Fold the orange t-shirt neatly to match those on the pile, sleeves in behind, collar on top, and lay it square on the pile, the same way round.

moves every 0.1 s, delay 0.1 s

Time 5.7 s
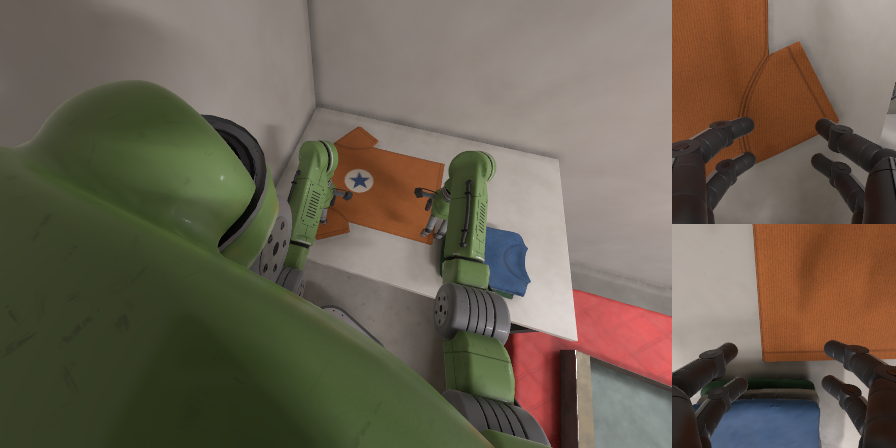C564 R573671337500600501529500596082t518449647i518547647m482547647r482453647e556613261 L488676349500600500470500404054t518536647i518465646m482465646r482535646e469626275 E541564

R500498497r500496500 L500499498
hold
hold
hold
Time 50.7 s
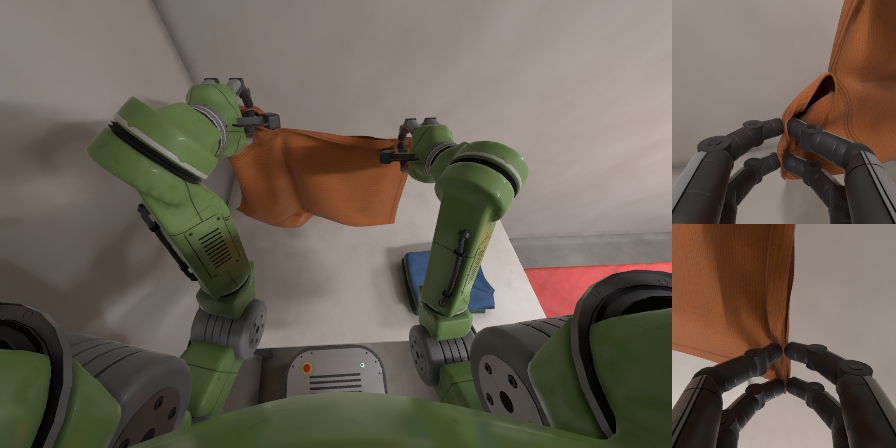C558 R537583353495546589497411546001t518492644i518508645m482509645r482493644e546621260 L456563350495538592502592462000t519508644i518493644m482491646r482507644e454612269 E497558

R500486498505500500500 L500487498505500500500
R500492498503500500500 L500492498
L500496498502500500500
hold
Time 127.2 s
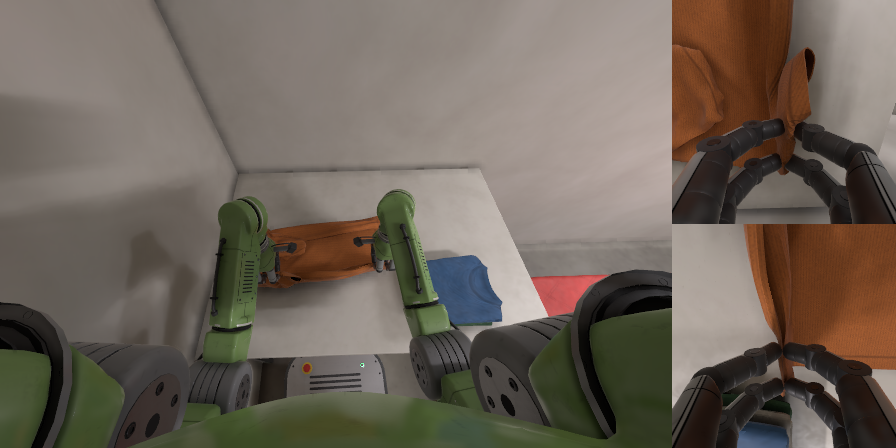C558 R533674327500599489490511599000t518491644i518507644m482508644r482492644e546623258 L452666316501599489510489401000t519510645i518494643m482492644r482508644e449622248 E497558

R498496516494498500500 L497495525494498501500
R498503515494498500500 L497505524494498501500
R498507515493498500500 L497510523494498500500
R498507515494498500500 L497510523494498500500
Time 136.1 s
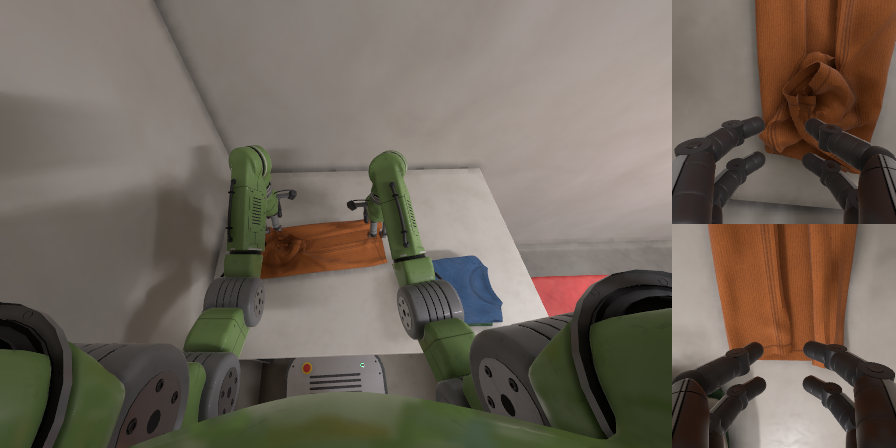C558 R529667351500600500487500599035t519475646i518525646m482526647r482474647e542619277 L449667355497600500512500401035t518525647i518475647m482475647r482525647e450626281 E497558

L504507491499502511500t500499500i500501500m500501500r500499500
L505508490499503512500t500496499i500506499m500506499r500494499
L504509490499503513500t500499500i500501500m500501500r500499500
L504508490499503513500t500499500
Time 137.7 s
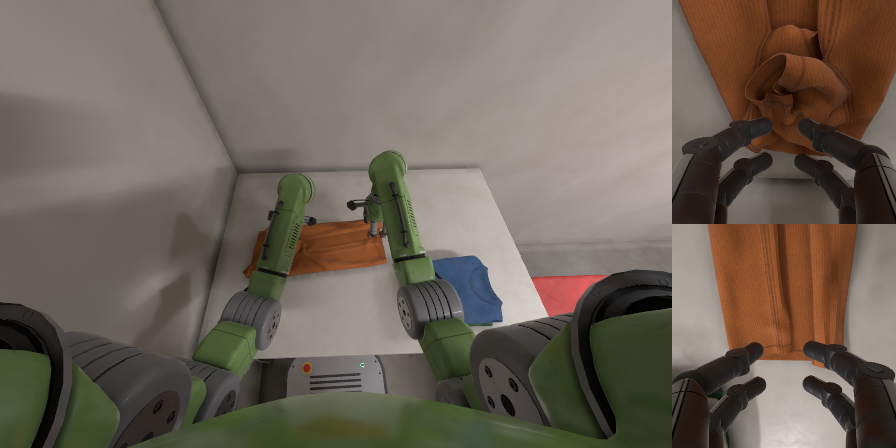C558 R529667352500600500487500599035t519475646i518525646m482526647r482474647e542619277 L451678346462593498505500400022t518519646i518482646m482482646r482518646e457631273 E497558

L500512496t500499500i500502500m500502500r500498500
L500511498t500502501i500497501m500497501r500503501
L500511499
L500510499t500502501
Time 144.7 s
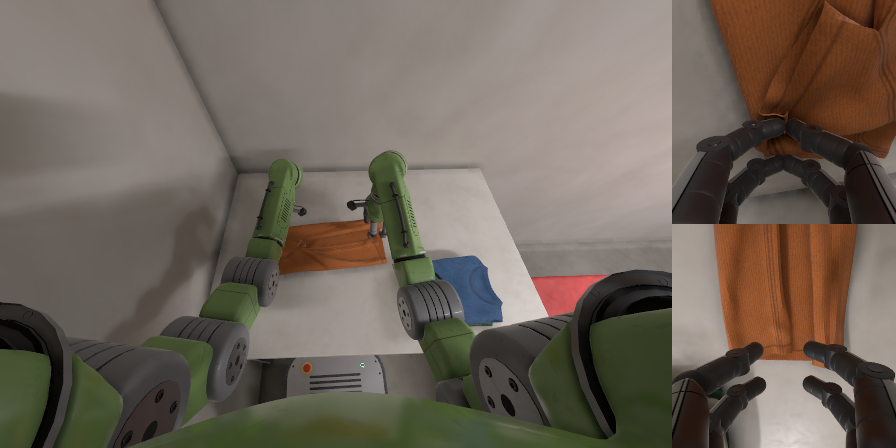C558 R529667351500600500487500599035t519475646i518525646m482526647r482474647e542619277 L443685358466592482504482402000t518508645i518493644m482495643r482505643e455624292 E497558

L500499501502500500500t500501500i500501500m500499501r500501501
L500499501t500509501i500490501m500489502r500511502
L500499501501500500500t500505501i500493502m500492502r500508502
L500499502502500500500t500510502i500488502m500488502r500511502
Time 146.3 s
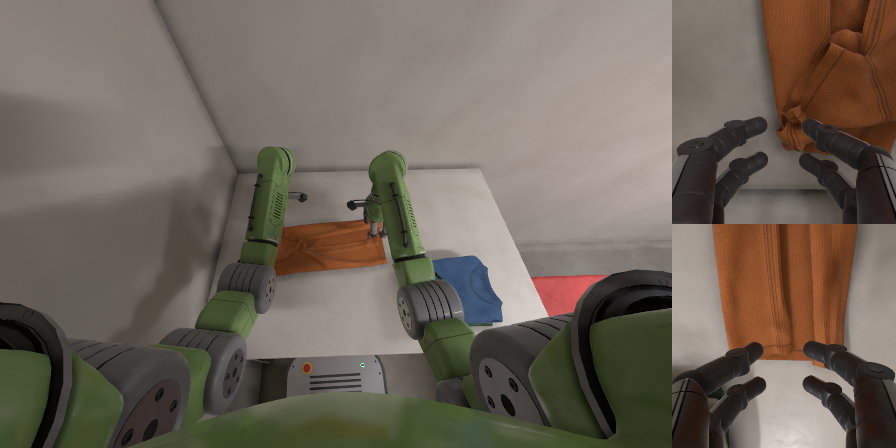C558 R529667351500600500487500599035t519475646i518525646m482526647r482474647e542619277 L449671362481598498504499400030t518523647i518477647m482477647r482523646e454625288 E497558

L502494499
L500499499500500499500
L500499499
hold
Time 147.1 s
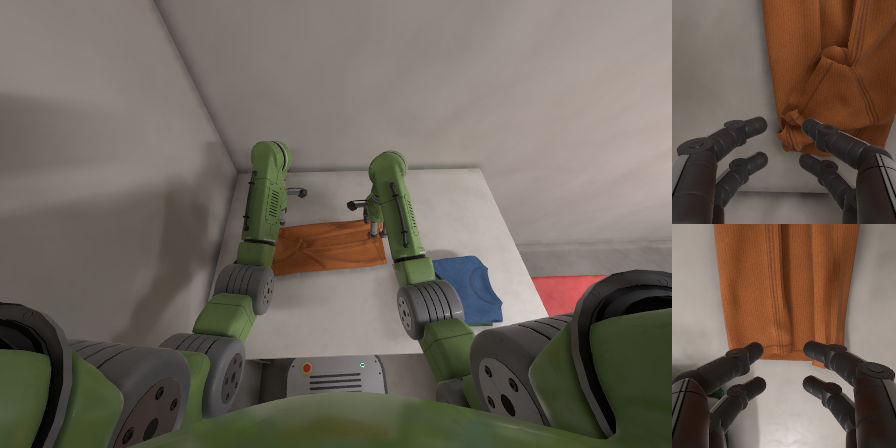C558 R529667351500600500485500599035t519475646i518525646m482526647r482474647e542620276 L451668362486599500502500400030t518523647i518477647m482477647r482523646e453624287 E497558

R502501492500487500500e500503498 L512499496500512499500e503497496
R503502490500486500500e501509495 L513500495499514499500
R503501490500485500500m500499500r500501500 L514500495499515499500
R504502489500483500500t500501500m500499500 L516500495499515498500
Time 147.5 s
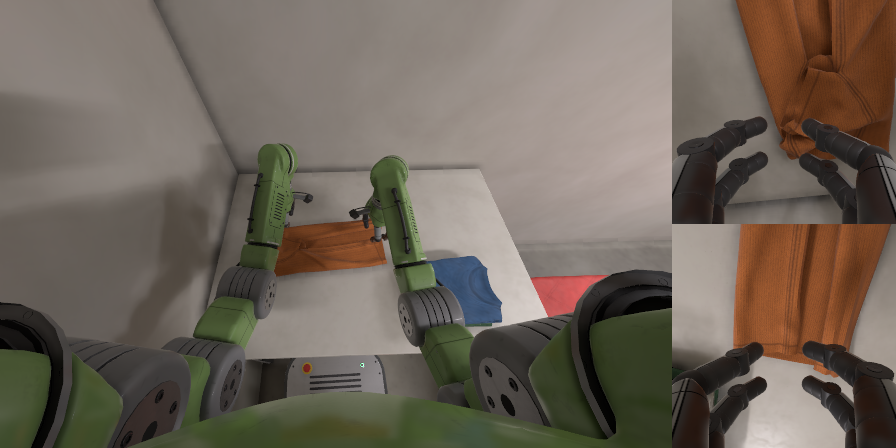C558 R530668347500600500465500594034t519475646i518525646m482525647r482475647e543623273 L457668360488599501482498402030t518523647i518477647m482477647r482523646e455624285 E497558

R504501490500482500500m500501500 L516498495499516498500
R504503488500482500500m500501500 L517499494499518499500
R503502488500481500500m500499500r500501500 L518500494499518499500
R504502487500480500500m500499500r500499500 L518500494499518498500
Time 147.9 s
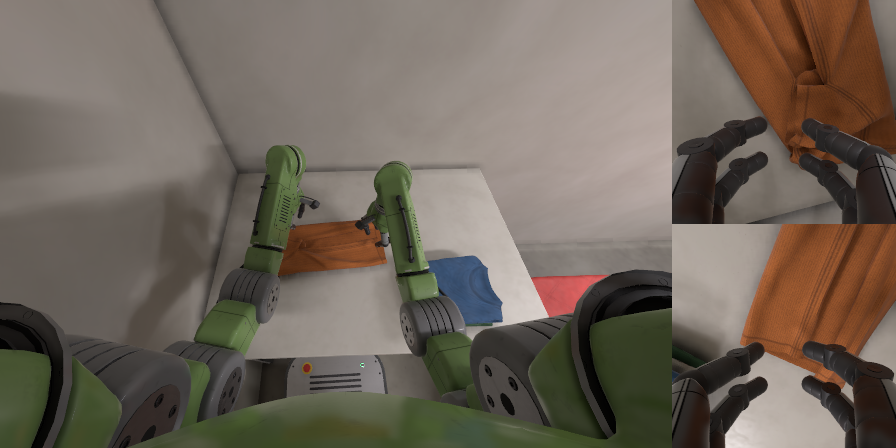C558 R532669343500600500442500581033t519475646i518525646m482525647r482476647e544625268 L464668359490599502459498409030t518523647i518477647m482477647r482523646e457624283 E497558

R504502488500480500500r500499500 L518499494499519498500
R504503487500480499500 L518499495499519498500
R504503487500480499500m500499500r500501500 L519499495498519498500
R504503487499480500500m500501500r500501500 L519500494498519498500
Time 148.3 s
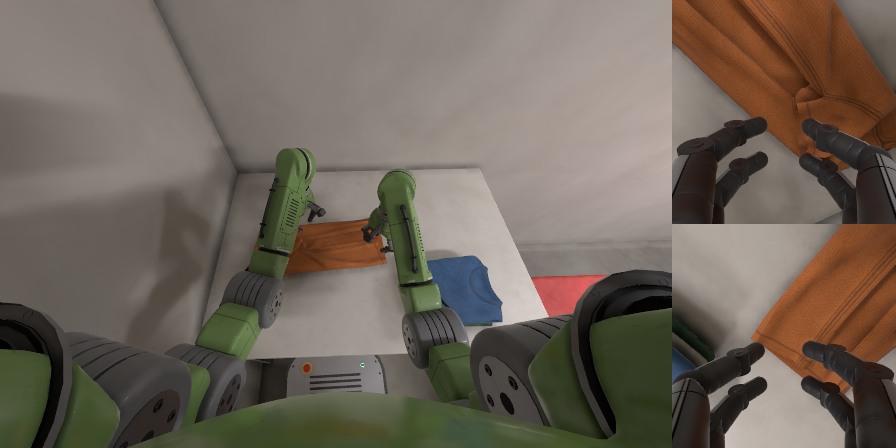C558 R533670338500600501420500560033t519475646i518525646m482524647r482475647e545628264 L472668357493600503436497424030t518523647i518477647m482477647r482523646e459624282 E497558

R504502488499480500500m500501500 L519499494499519499500
R504502487500480500500m500501500 L518499494499519499500
R504502488500480500500m500499500 L518499494499519498500
R504502488500481500500t500504499i500495499m500494499r500506499 L517500494499518498500
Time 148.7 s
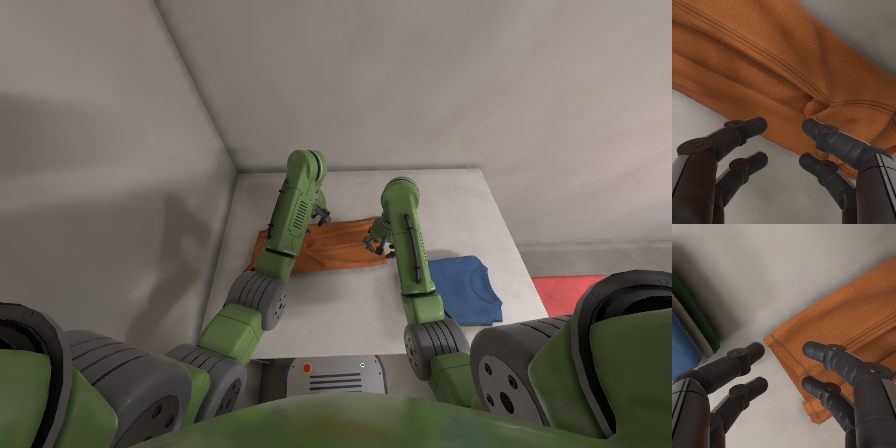C558 R535671333500600500406500535033t519475646i518525646m482525647r482476647e546630259 L480668355495600502417497445030t518523647i518477647m482477647r482523646e461623281 E497558

R503502489500482500500t500501500i500499500m500499500r500501500 L516500495499517498500
R503502489500483500500r500499500 L516499496499516498500
R503502490499484500500r500498501 L515499496499515498500
R503501491500486500500r500499500 L513499496499514499500e504495501
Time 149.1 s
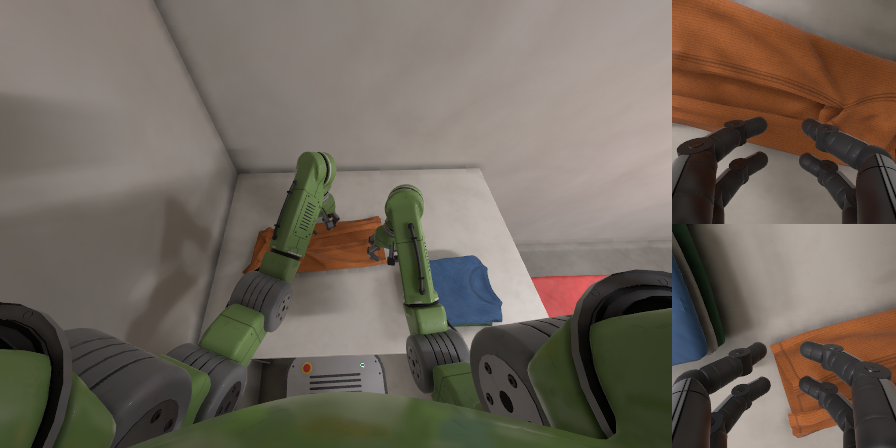C558 R536672330500600500401500512030t519477646i518523646m482522646r482478646e546631256 L486668353498600501407499464030t518523647i518477647m482477647r482523646e463622281 E497558

R502502491500487499500 L512499495499513499500e504495501
R502501491500488499500 L511499496500511499500e503497501
R501501493500490500500 L509500496500509499500e503498500
R501500496500494500500e501497497 L505499498500506499500e501499500
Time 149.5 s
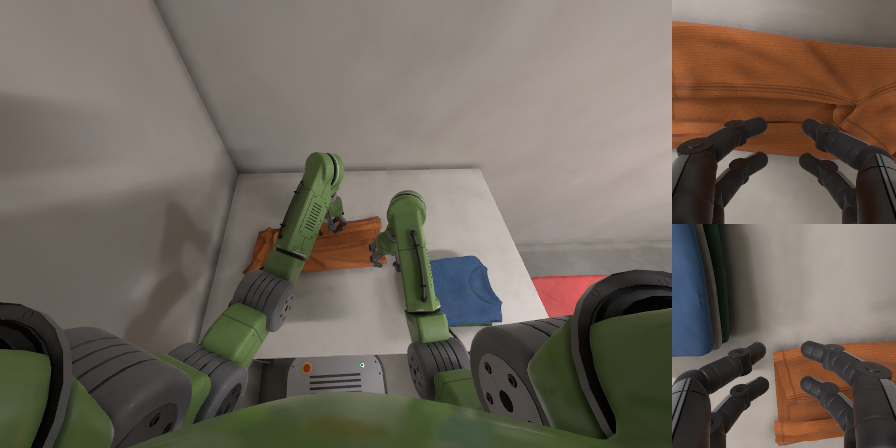C558 R537673326500600500400500492031t519477646i518523646m482523647r482477646e547632253 L492668352499600500402499482030t518523647i518477647m482477647r482523646e465621281 E497558

Le500500502
hold
hold
hold
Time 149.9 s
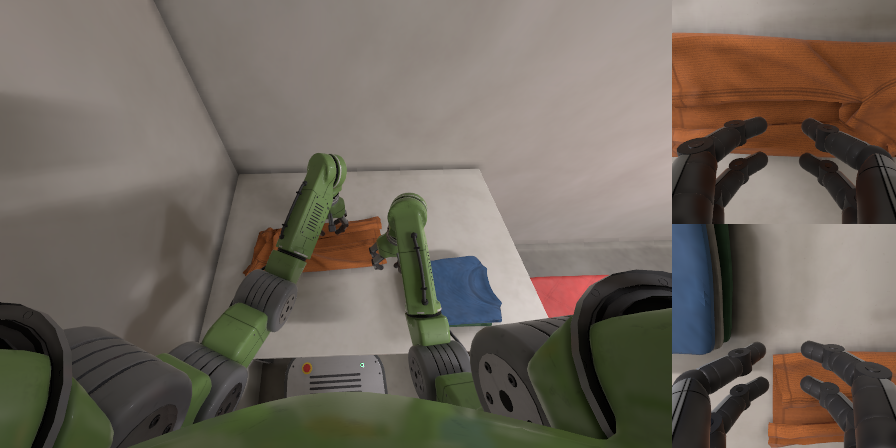C558 R538673325500600500401500487031t519477646i518523646m482523647r482477646e547632252 L493668352500600500401500487030t518523647i518477647m482477647r482523646e465621282 E497558

hold
hold
L499500498
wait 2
L500499499
hold
B504500500
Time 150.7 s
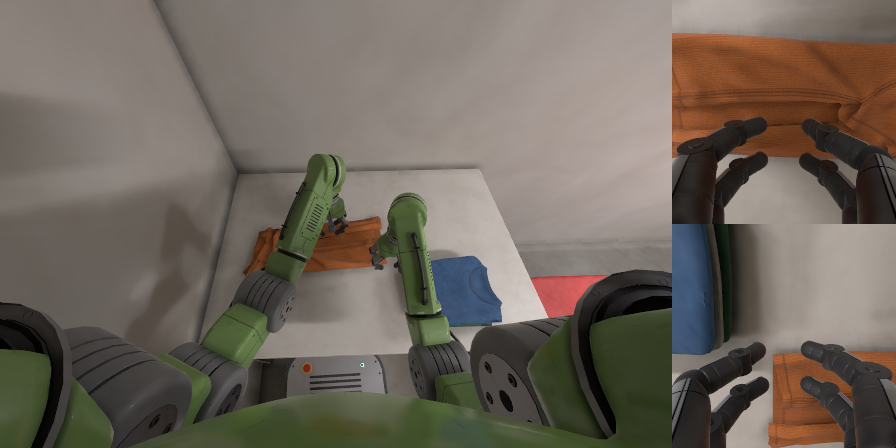C558 R538673325500600500401500487031t519477646i518523646m482523647r482477646e547632252 L493668351500600500401500487030t518523647i518477647m482477647r482523646e465622281 E497558

B514500500
B525500500
B531500500
B527500500
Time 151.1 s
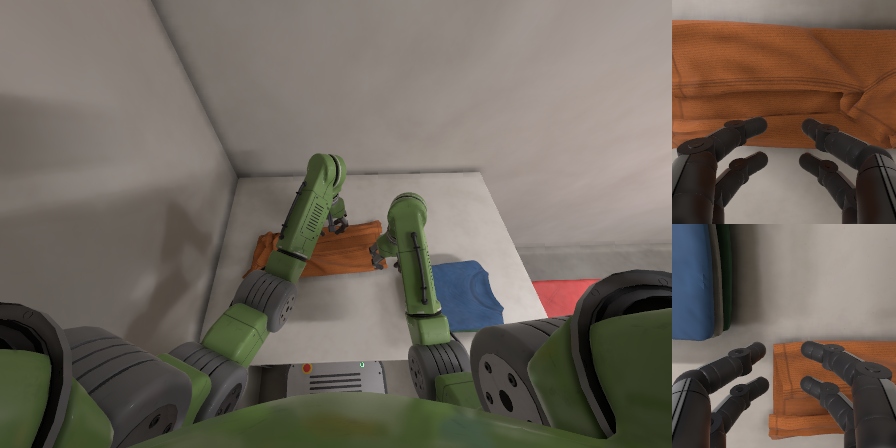C558 R538673327500600501401500487031t519477646i518523646m482523647r482477646e547632253 L493668353500600501401500487030t518523647i518477647m482477647r482523646e465622282 E497558

B516500501
R500499496
hold
hold
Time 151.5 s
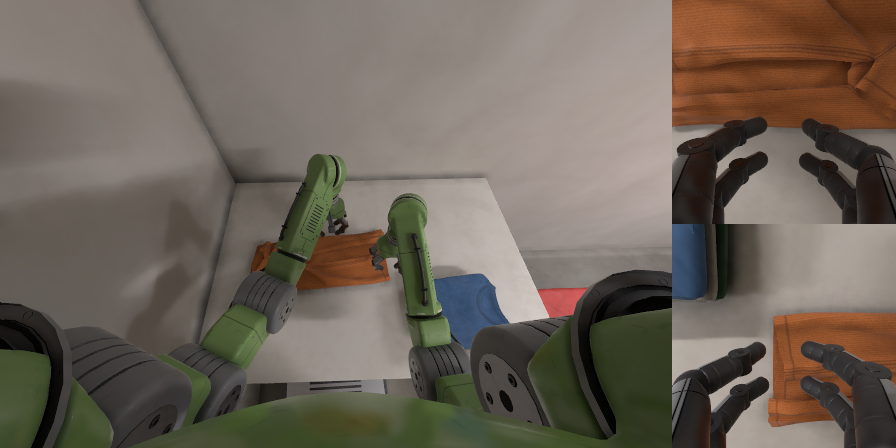C558 R538674324500600500401500487031t519477646i518523646m482523647r482477646e547632249 L493668350500600500401500487030t518523647i518477647m482477647r482523646e465622279 E497558

hold
hold
hold
hold
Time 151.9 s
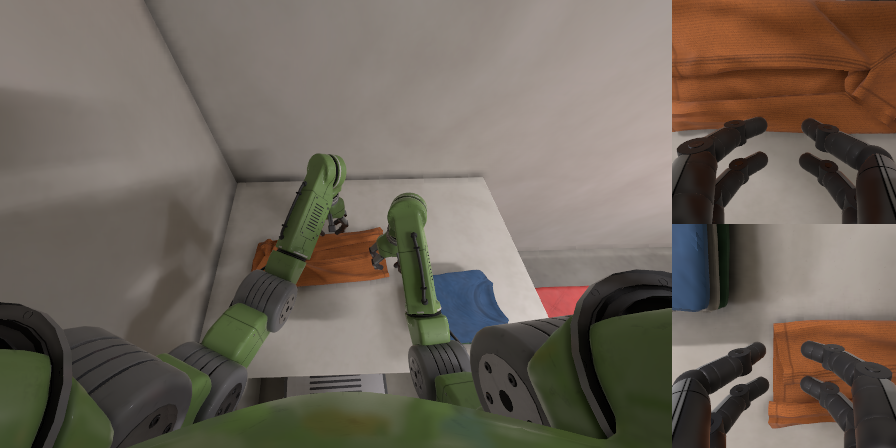C558 R538674326500600500401500487031t519477646i518523646m482523647r482477646e547632252 L493669352500600500401500487030t518523647i518477647m482477647r482523646e465622281 E497558

hold
hold
hold
R500508499
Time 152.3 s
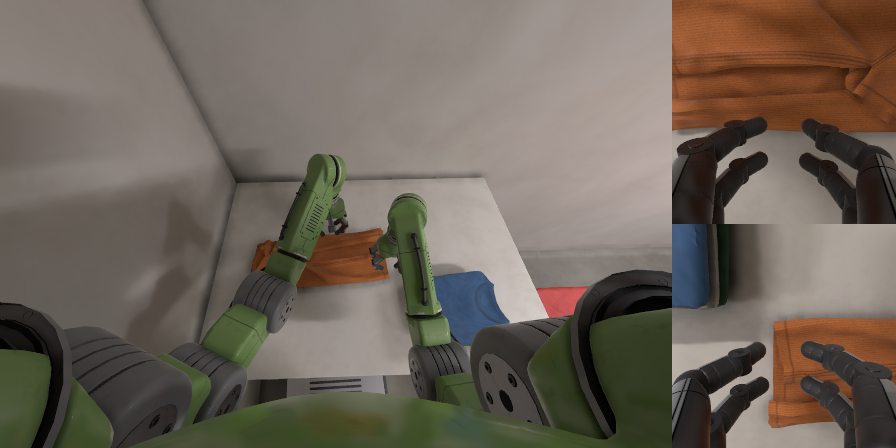C558 R538673325500600500401500487031t519477646i518523646m482523647r482477646e547632252 L493668351500600500401500487030t518523647i518477647m482477647r482523646e465622281 E497558

R500517501
R499522501
R499521500
R500520498
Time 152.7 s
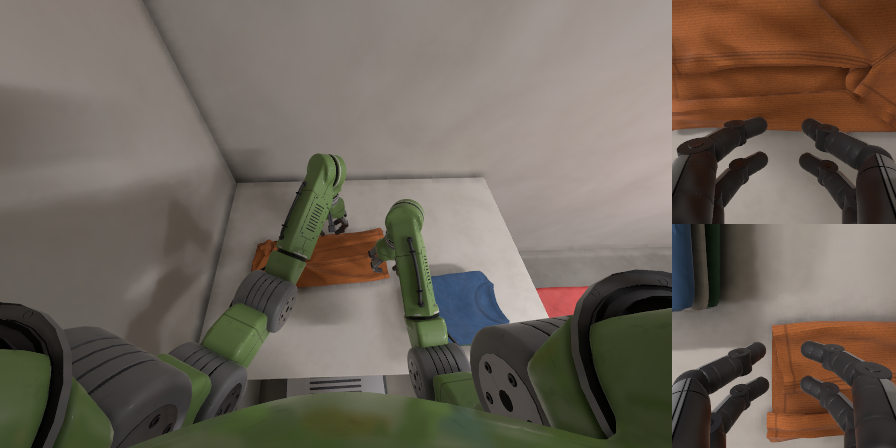C558 R538682325500600500401500487031t519477646i518523646m482523647r482477646e547635250 L493669351500600500401500487030t518523647i518477647m482477647r482523646e465622281 E497558

R500519497
R500514498
R499509499
R499506500
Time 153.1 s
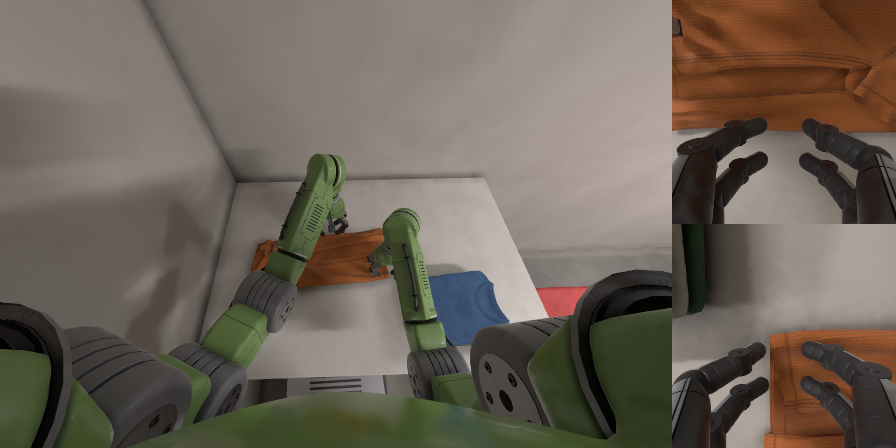C558 R538688325500600500401500487031t519477646i518523646m482523647r482477646e547637250 L493668351500600500401500487030t518523647i518477647m482477647r482523646e465622281 E497558

R500506499
R500505499
R500505499
hold
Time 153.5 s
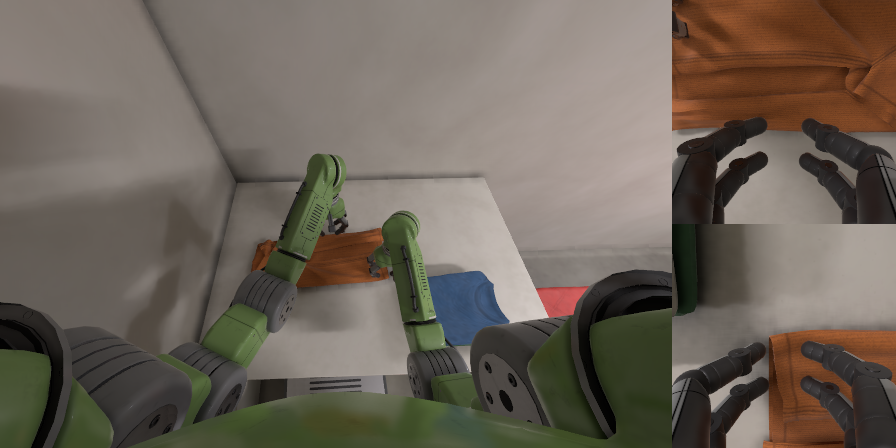C558 R538690325500600500401500487030t519477646i518523646m482523646r482477646e547638249 L493668351500600500401500487030t518523647i518477647m482477647r482523646e465622281 E497558

R500502499
hold
R500502499
Ri500501501
Rt500502500i500499501m500498501r500502500
R498502498i500497499m500496499r500504499
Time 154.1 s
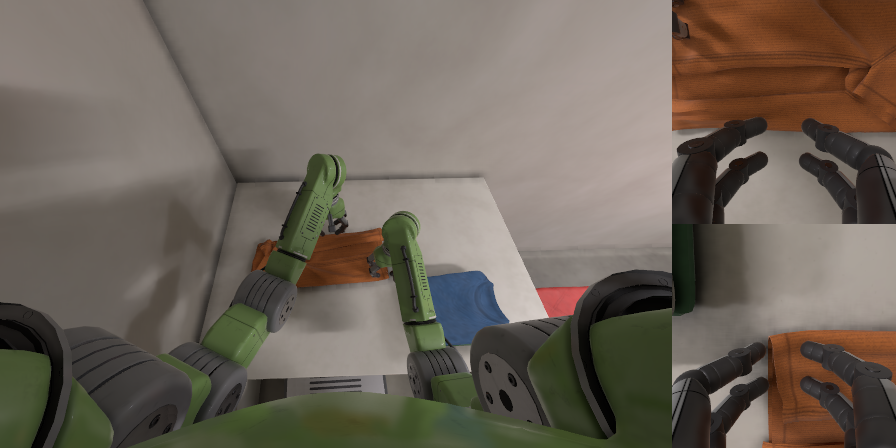C558 R538690326500600500401500487030t519477646i518523646m482523646r482477646e547638250 L493668352500600500401500487030t518523647i518477647m482477647r482523646e465622282 E497558

R497502498t500509497i500488496m500487496r500513496
R497502498t500504500i500497500m500497500r500503500
R497502499t500503501i500499502m500498502r500502502
R496501498t500501502i500501503m500500502r500500502
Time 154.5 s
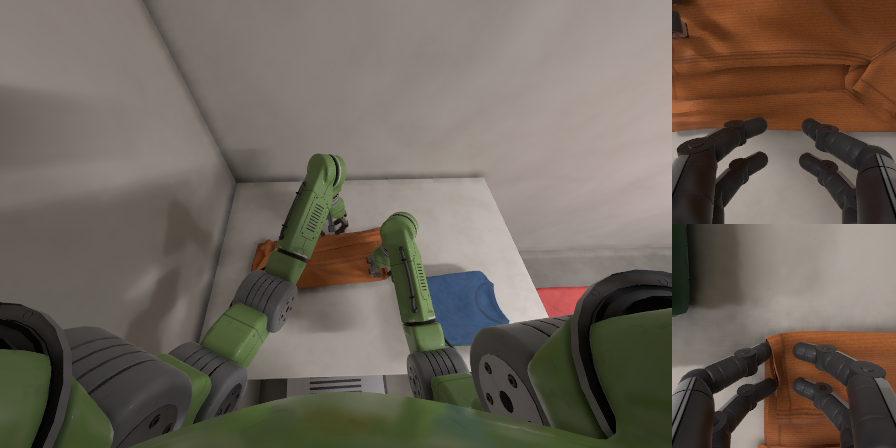C558 R537691325500600500401500487017t519482646i518516645m482515645r482483646e547638249 L493668352500600500401500487030t518523647i518477647m482477647r482523646e465622281 E497558

R496501498t500503501i500499502m500499502
R497502498t500505498i500496499m500496499r500508497
Rt500514494i500484493m500484493r500520491
Rt500517492i500479490m500478490r500526488
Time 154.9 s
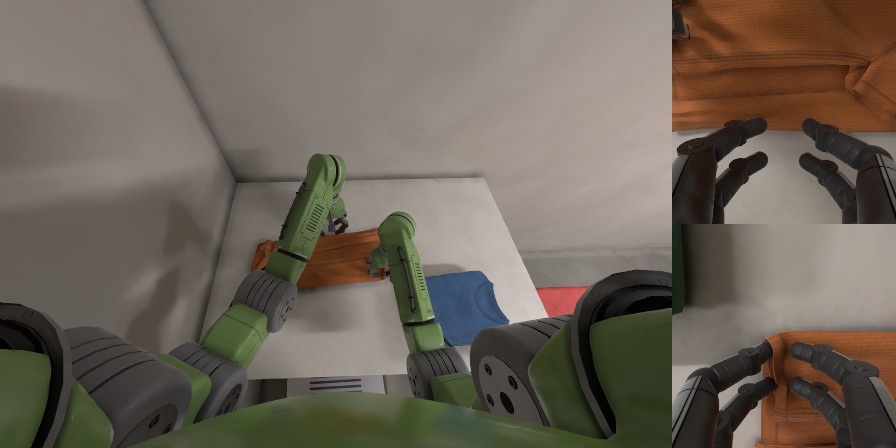C558 R536691325500600500401500487010t519486646i518512645m482512645r482486646e547638249 L493668352500600500401500487030t518523647i518477647m482477647r482523646e465622281 E497558

Rt500514494i500481491m500480491
Rr500519491
Rt500514493i500480490m500479489r500523488
R499501499t500517491i500477487m500475486r500526485
Ri500476487r500527485
hold
Rt500518491
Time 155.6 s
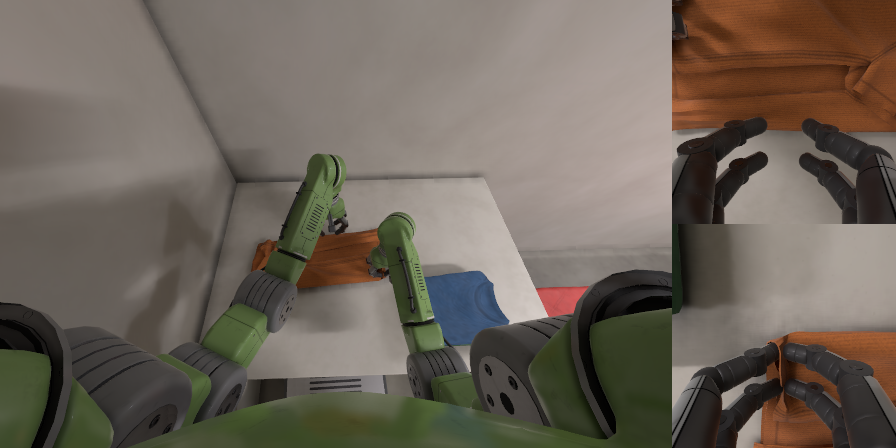C558 R536691325500600500401500487000t518492644i518507643m482507643r482492644e547638249 L493668352500600500401500487030t518523647i518477647m482477647r482523646e465622281 E497558

Ri500476486m500474485
hold
Rr500528484
Rt500518490
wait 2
R500500499t500515492i500479489m500478488r500524487
R501499499t500514493i500481490m500480490r500522489
R501498499t500509496i500487494m500486494r500516493
R501498499t500499500i500499500m500498500r500503499
R501498499500500501500t500492502i500509503m500509503r500492502
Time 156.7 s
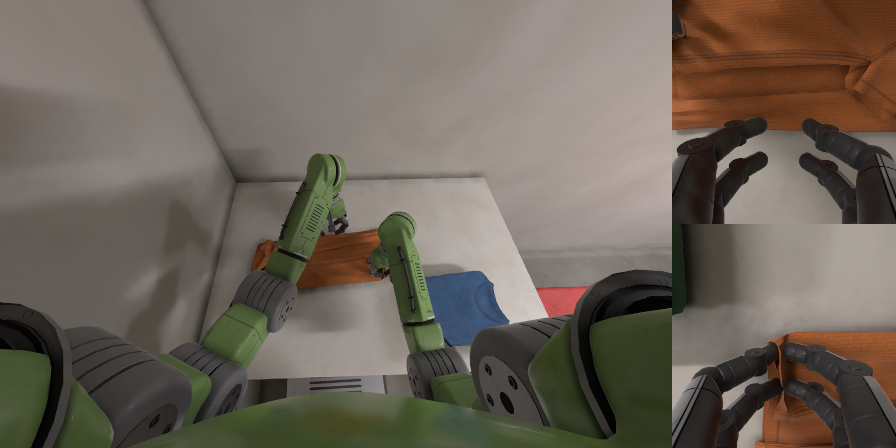C558 R536690325500600500401500487000t518491645i518507644m482508644r482492644e547638249 L493668351500600500401500487030t518523647i518477647m482477647r482523646e465622281 E497558

R502499499r500492502
R503499499500500502500t500489502i500514503m500514502r500487502
R503499500t500496501i500506501m500506501r500495501
R503499500500500502500t500494500i500509500m500510500r500493500
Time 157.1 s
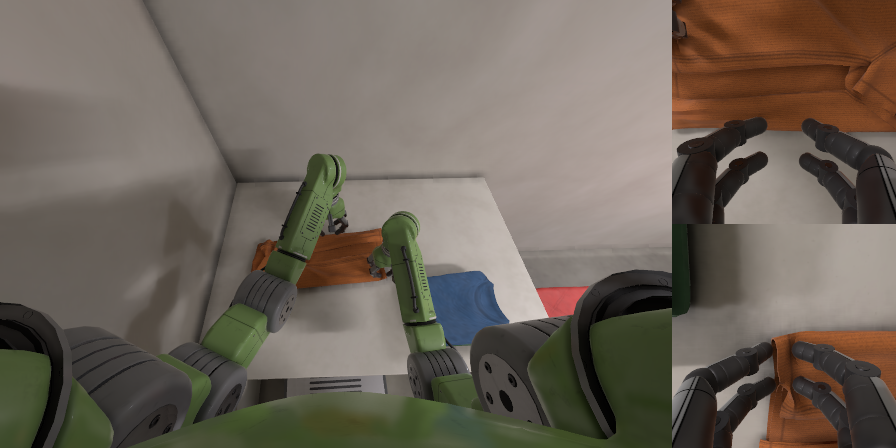C558 R537690325498600500401498487022t518481647i518518646m482519646r482481647e547638249 L493668351500600500401500487030t518523647i518477647m482477647r482523646e465622281 E497558

R502499500500500502500t500498500i500506500m500506500r500498500
R502500499t500495500i500508500m500507500r500494500
R502500499499500501500i500504500m500503500
R502501499499500502500t500497500m500501500
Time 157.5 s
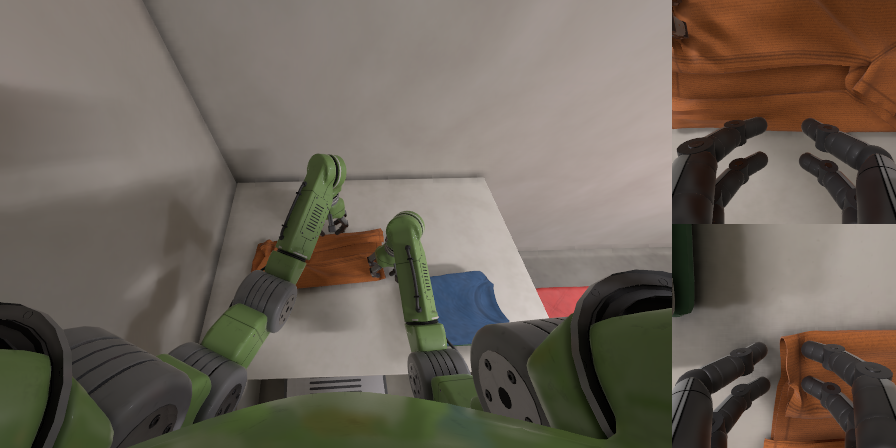C558 R538690325496600500401496487032t518477647i518525646m482525646r482477647e547638249 L493668351500600500401500487030t518523647i518477647m482477647r482523646e465622281 E497558

R501502500500500502500
R500503499500500502500
R500502499i500499500
R500502499500500501500i500499501
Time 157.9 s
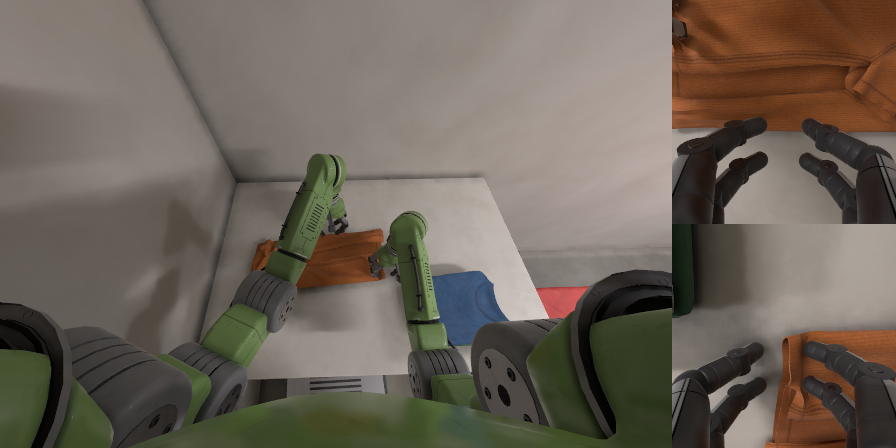C558 R539691325493600499401493487034t518475647i518525646m482525646r482475646e547638250 L493668352500600500401500487030t518523647i518477647m482477647r482523646e465622281 E497558

hold
hold
R498502499t500502500i500497500m500498500r500502500
R496503499t500505499i500493498m500494499r500506499
R495503498t500513496i500481493m500482494r500519494
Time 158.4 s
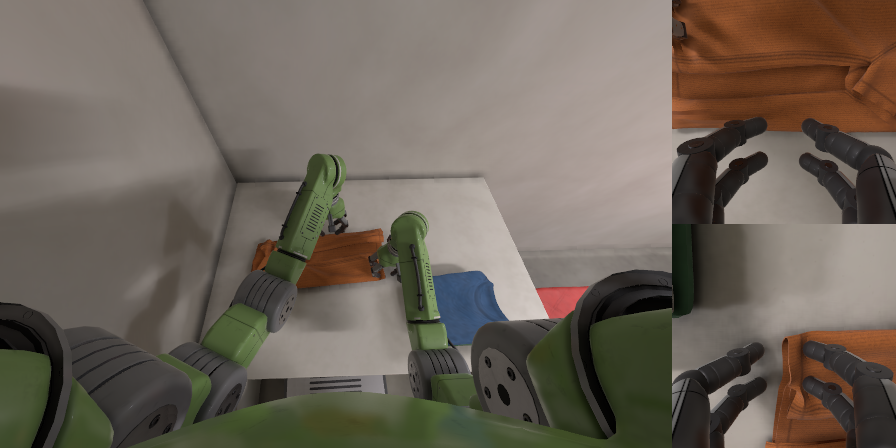C558 R538691326492600499401492487033t518475647i518525647m482525646r482475646e547638250 L493668352500600500401500487030t518523647i518477647m482477647r482523646e465622282 E497558

R495502498t500521492i500470487m500471488r500530487
R496502498t500522491i500470486m500470486r500530486
R496500498t500516493i500479490m500478490r500522489
R496500498500500501500
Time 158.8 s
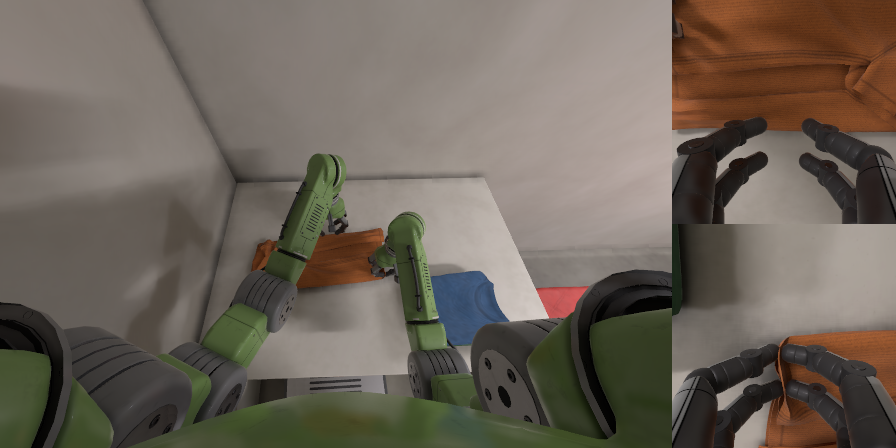C558 R537691325492600499401492487000t518490642i518505640m482508641r482492641e547638249 L493668351500600500401500487030t518523647i518477647m482477647r482523646e465622281 E497558

R496500499t500515494i500481491m500479491r500521490
Rt500516493i500480490m500479490r500522489
Rm500479489r500523488
R499500499500500501500t500517491i500478488m500478488r500525487
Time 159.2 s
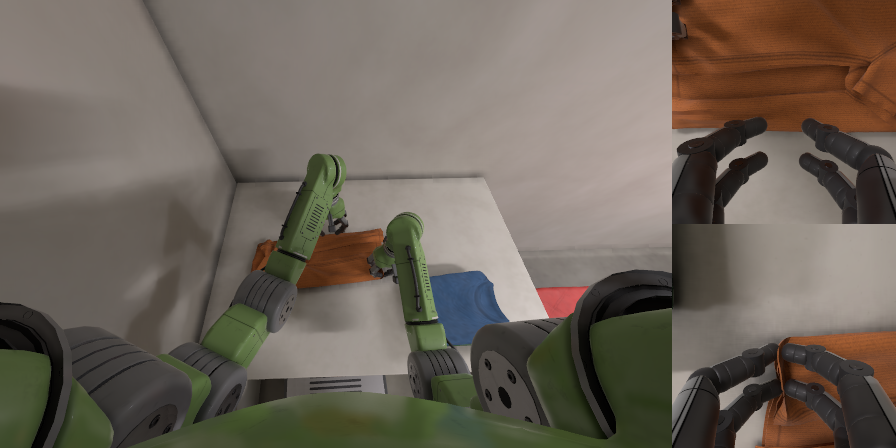C558 R535691325491600499401491487000t519490644i518506642m482507642r482491643e547638249 L493668352500600500401500487030t518523647i518477647m482477647r482523646e465622281 E497558

hold
R500501499500500501500t500518491m500477488
hold
hold
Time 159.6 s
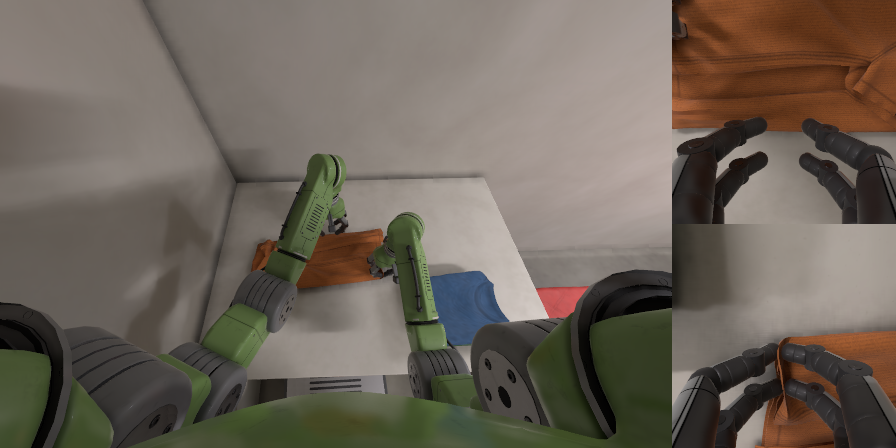C558 R535691325490599499401490487000t519490644i518505642m482507643r482492643e547638249 L493668352500600500401500487030t518523647i518477647m482477647r482523646e465622281 E497558

Rr500525486
Ri500477488m500476487
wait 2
R500497499499500504500i500477487 L509501501
R500493499499500508500r500526486 L519502502
R500491499499500509500 L524503502
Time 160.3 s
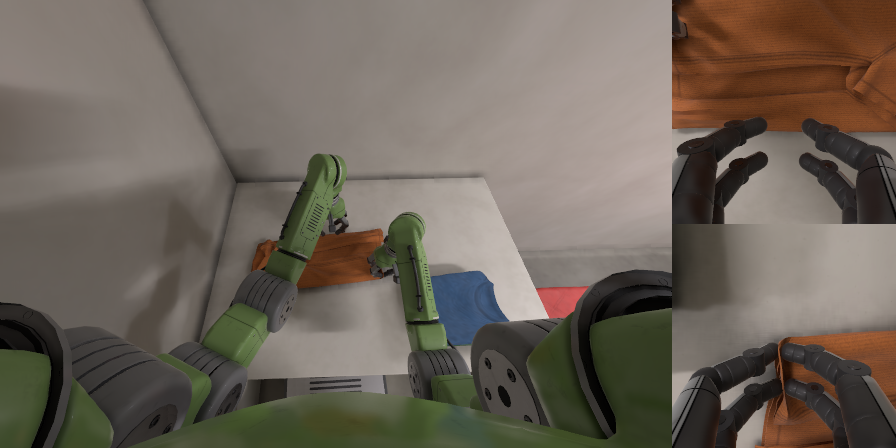C558 R535690325486599498402486487000t519490644i518505642m482507643r482492643e548638250 L496669352500600500401500487030t518523647i518477647m482477647r482523646e467621283 E497558

R500490499499500510500t500519490 L524503502
R500492499498500510500m500475486r500526485 L524502502
R500495500499500511500 L523502502
R499497500499500511500 L522504503500500501500
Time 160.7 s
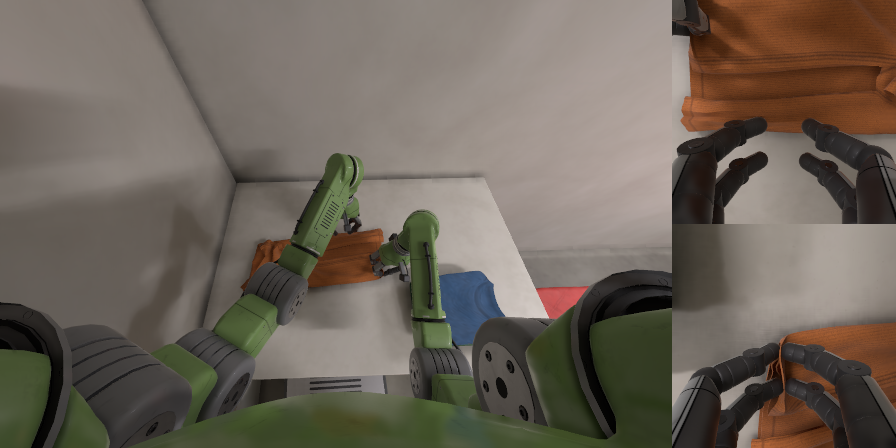C558 R535687325472596496405472488000t519490644i518505643m482508643r482492644e548636251 L506670353500600500401500487030t518523647i518477647m482477647r482523646e472620286 E497558

R499497499499500511500 L521506502
R500497499498500511500t500519490 L521507502500500502500
R500498499498500512500 L521507502501500502500
R499498499499500512500 L521507502501500502500
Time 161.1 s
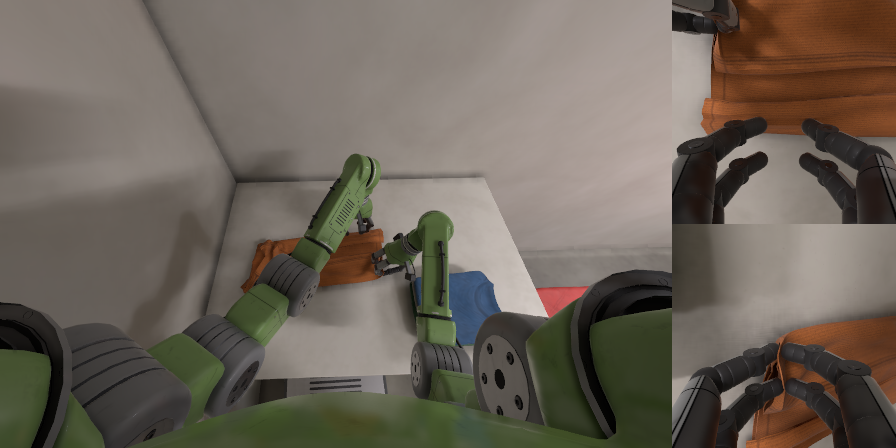C558 R534686325459591495410458488000t518490644i518505643m482508643r482492644e548636252 L514673354497600499401497487030t518523647i518477647m482477647r482523646e476618289 E497558

R499498499499500510500i500476486 L520507502500500502500
R499498499499500506500 L520506502500500502500
L520506502
L521507502500500501500
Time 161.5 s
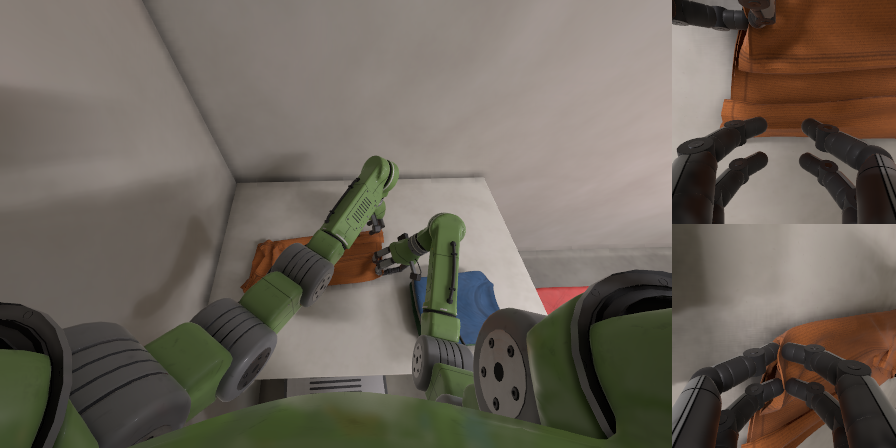C558 R534685325446584493417446489000t518490644i518506643m482508644r482493644e549635254 L524677356493600499401493487030t518523647i518477647m482477647r482523646e485613293 E497558

L521507502500500502500
L520506502501500502500
L519506501501500502500
L512503501
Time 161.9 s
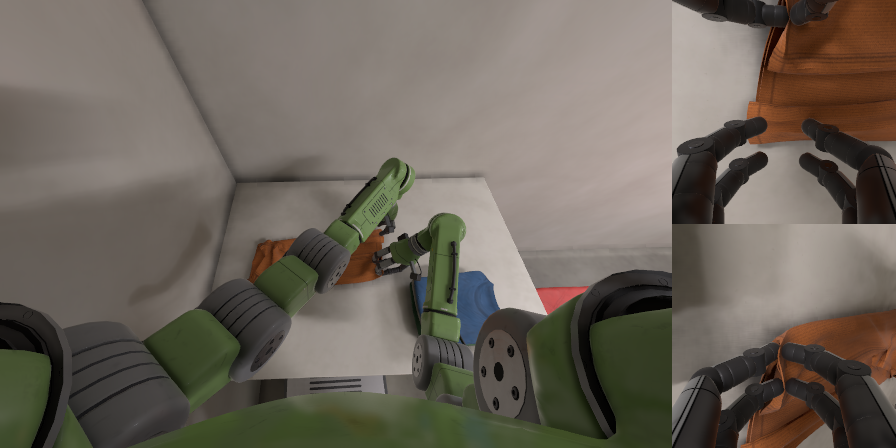C558 R534685325446584493417446489000t518490644i518506643m482508644r482493644e549635254 L532680357490599499401490487030t518523647i518477647m482477647r482523646e493605298 E497558

L504500500
hold
hold
hold
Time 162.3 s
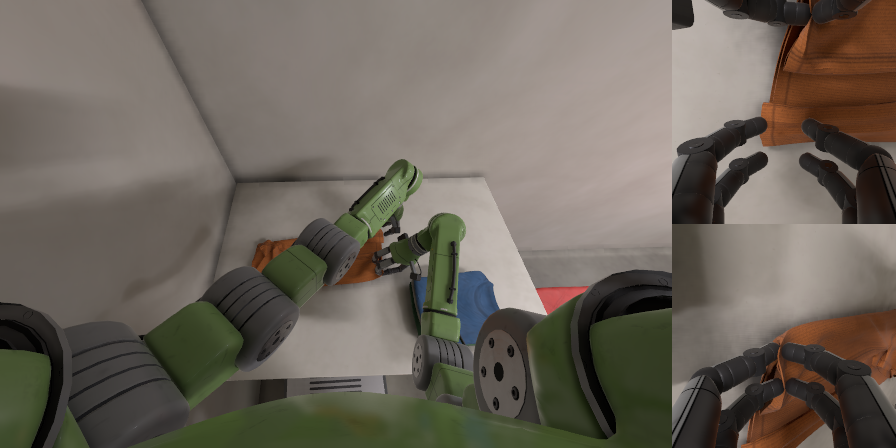C558 R534685325446584493417446489000t518490644i518506643m482508644r482493644e549635254 L535681358489599499401489487030t518523647i518477647m482477647r482523646e494603299 E497558

hold
hold
Re500506502 L499498498e500503501
Re501509502 Le499508500
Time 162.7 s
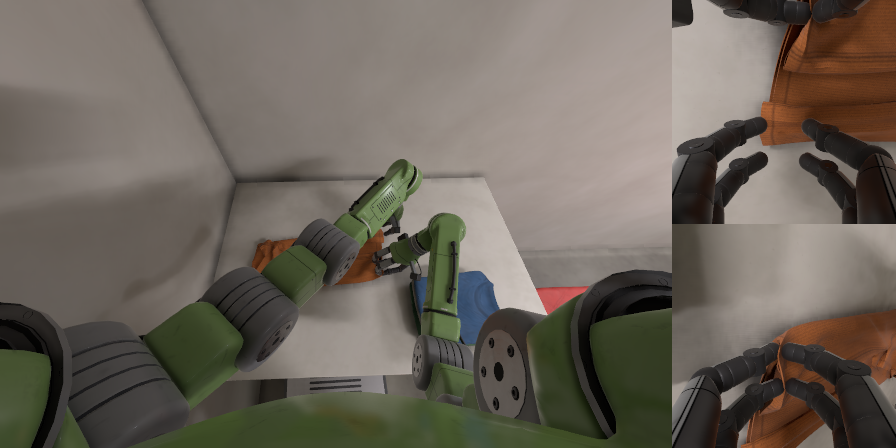C558 R534685325446584493417446489000t518490644i518506643m482508644r482493644e549635254 L535681358489599499401489487030t518523647i518477647m482477647r482523646e494603299 E497558

R499499499e501511502 Le499513500
R499498499e501509503 Le499513501
Re501508503 L499499499e500511501
Re501506503 Le501508502
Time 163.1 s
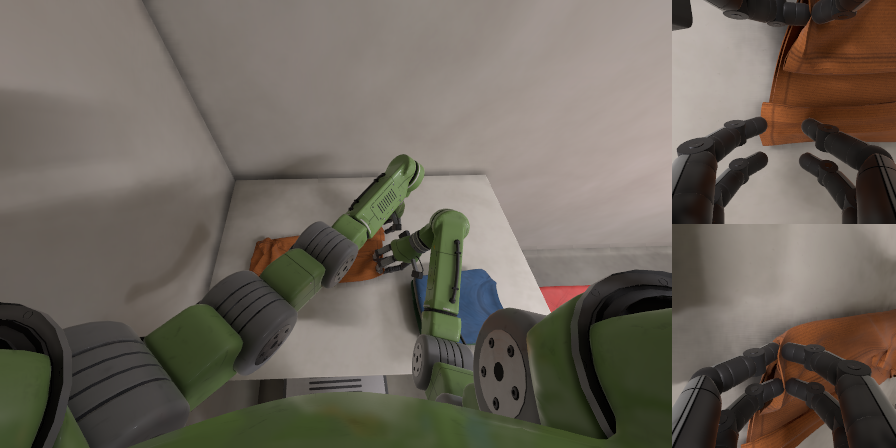C558 R534680325446584493417446489000t518490644i518505643m482508644r482493644e549635254 L535675358490599499401490487030t518523647i518477647m482477647r482523646e493604298 E497558

Re501505502 L499499499e501506502
R499500499e501504502 Le501504501
R499500499e501503502 Le500502502
Re501502502 Le501501502
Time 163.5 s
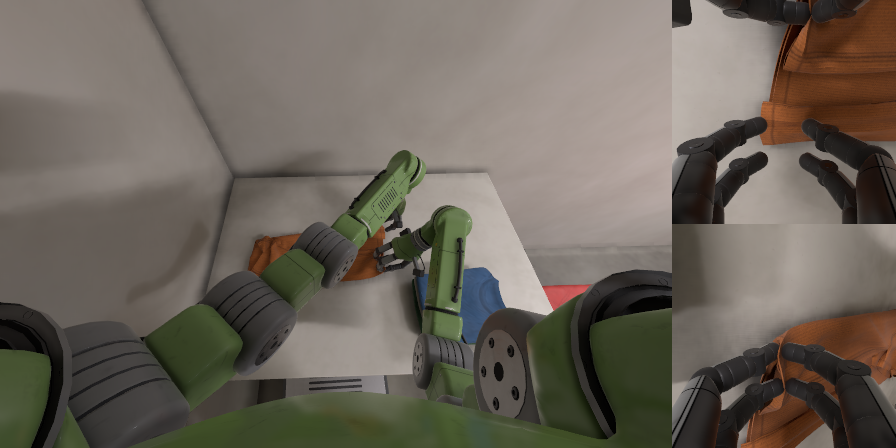C558 R534678325446584493417446489000t518490644i518505643m482508644r482493644e549635254 L535673358489599499401489487030t518523647i518477647m482477647r482523646e493605298 E497558

Re501501502 L499500499e501501502
Re501501502 Le501501502
Re501501502 Le501501501
R499500499 Le500505501
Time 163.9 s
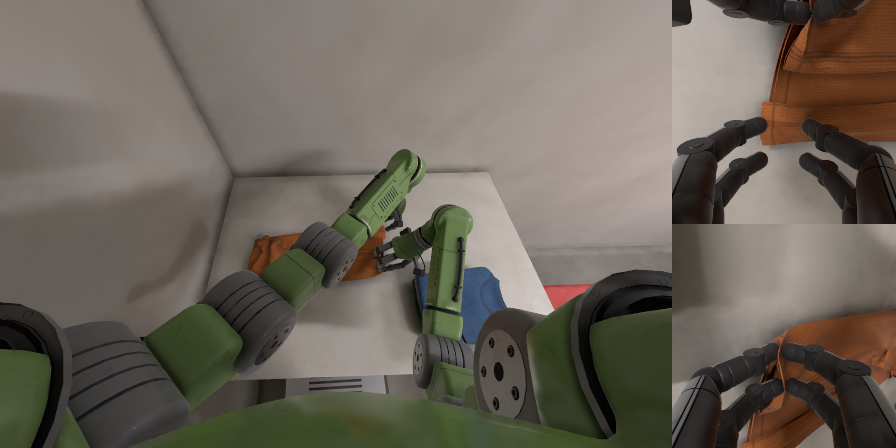C558 R534677325446584493417446489000t518490644i518505643m482508644r482493644e549634254 L535672358489599499401489487030t518523647i518477647m482477647r482523646e493605298 E497558

hold
hold
hold
hold
